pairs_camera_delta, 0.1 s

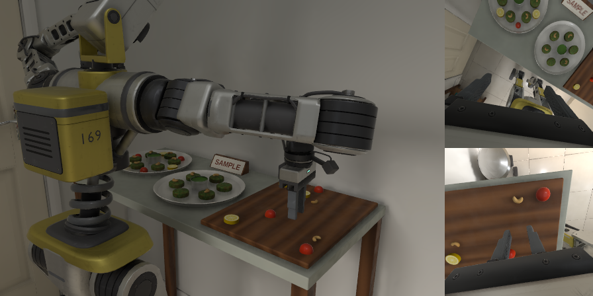R 180 153 902, 0 96 27, -56 23 -80, 33. L -338 -167 1085, 6 92 40, 92 10 -37, 110. Base. Camera 462, 0 -96 -27

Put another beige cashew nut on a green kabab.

R: position x=+28 y=+10 z=-27 rotation rx=+0.0 ry=+1.4 rz=+0.4 | L: position x=+0 y=+0 z=+0
